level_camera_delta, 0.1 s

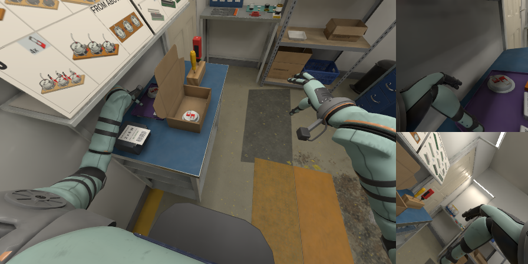R 273 297 326, -4 77 64, -5 -64 77, 81, tips 13 -10 103, 18 89 104, 3 90 105. L -331 468 527, 19 89 42, 74 15 -66, 81, tips 13 11 103, 18 -89 104, 3 -89 106. Base. Camera 562, -3 82 56, 100 4 0

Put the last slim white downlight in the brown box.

R500500500t500500500i500500500m500500500 L516512556500497490500t500500500i500500501m500500500 B500500500
